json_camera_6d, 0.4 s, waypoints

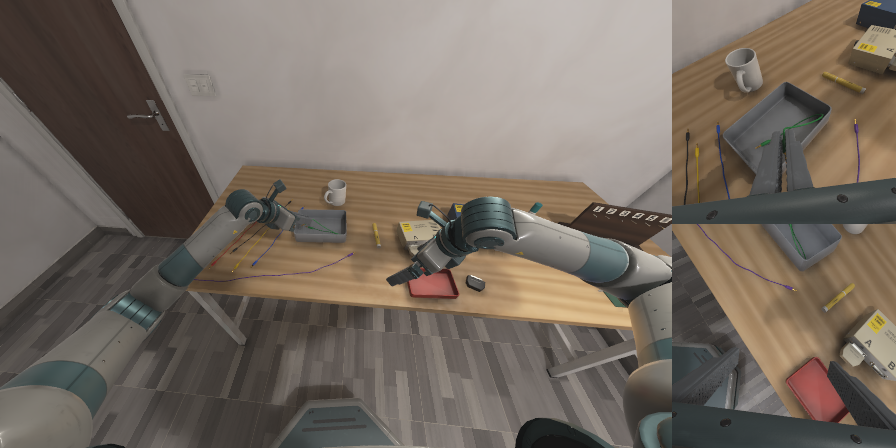R 193 109 599, -22 43 88, 73 -52 44, 128. L -103 -15 786, 49 11 87, 74 48 -48, 6. Base. Camera 672, 0 -70 -71
{"right": {"position": [0.193, 0.109, 0.599], "rotation": [-0.644, -0.739, 0.198, 0.733, -0.521, 0.437], "gripper": 0.128}, "left": {"position": [-0.103, -0.015, 0.786], "rotation": [0.465, -0.872, -0.152, 0.739, 0.477, -0.475], "gripper": 0.006}, "base": [0.000, 0.000, 0.000]}

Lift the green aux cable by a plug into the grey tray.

{"right": {"position": [0.193, 0.108, 0.599], "rotation": [-0.644, -0.739, 0.198, 0.733, -0.522, 0.436], "gripper": 0.128}, "left": {"position": [-0.101, 0.002, 0.883], "rotation": [0.461, -0.873, -0.160, 0.741, 0.478, -0.471], "gripper": 0.000}, "base": [0.000, 0.000, 0.000]}
